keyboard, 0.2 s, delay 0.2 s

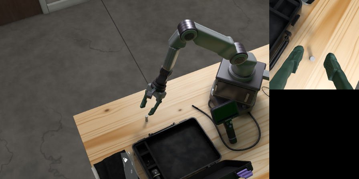R 8 1384 861, -39 84 -37, -67 1 74, 40. Camera 1505, -3 82 57, 100 4 0

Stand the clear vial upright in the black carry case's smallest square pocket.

> f5
